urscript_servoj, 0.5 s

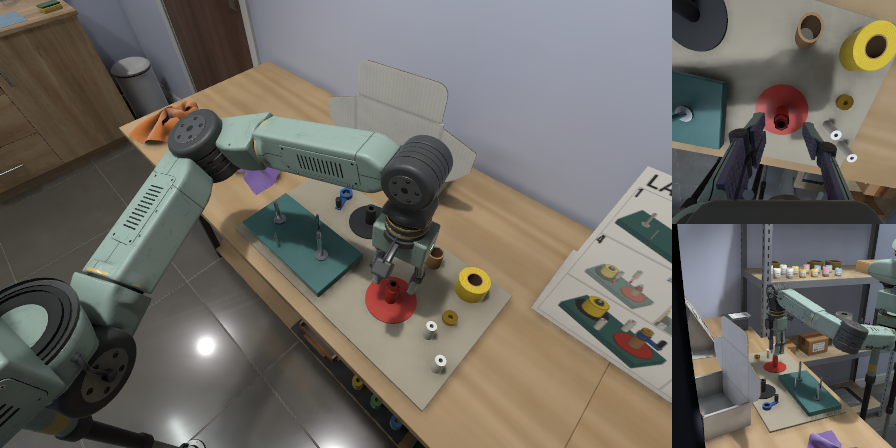R joints -16 104 76 101 73 100 91, 610 -291 98, 0 0 -100, 0 -100 0, 48. Torso joints 555. Base. Camera 302 -387 629, 51 37 -77, 54 -84 -4
servoj([-0.2739, 1.8178, 1.3307, 1.7690, 1.2779, 1.7473, 1.5907])
rq_move(154)
set_torso([0.555])
set_base([0.000, 0.000, 0.0000])

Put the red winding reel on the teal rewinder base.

servoj([-0.2939, 1.7559, 1.4002, 1.8283, 1.3467, 1.6839, 1.5793])
rq_move(239)
